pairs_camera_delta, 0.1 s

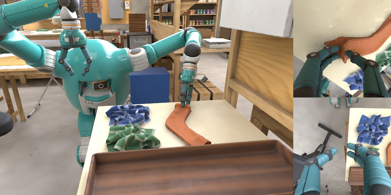R -253 -97 772, 1 92 39, 98 -8 16, 24, tips 0 -22 145, 12 20 146, -12 20 146. L 165 27 926, -15 99 4, -38 -2 -93, 17, tips 0 18 145, 12 -16 146, -12 -16 147. Base. Camera 1219, -1 -92 -39

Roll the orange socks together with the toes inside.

R: grip=+1 thumb thumb_x=+0 thumb_y=+0 thumb_z=+0 index index_x=+0 index_y=+0 index_z=+0 middle middle_x=+0 middle_y=+0 middle_z=+0 | L: position x=+0 y=+0 z=+0 grip=+9 thumb thumb_x=+0 thumb_y=+4 thumb_z=+0 index index_x=+0 index_y=-5 index_z=+0 middle middle_x=+0 middle_y=-5 middle_z=+0 | base forward=+0 left=+0 turn_left=+0.0
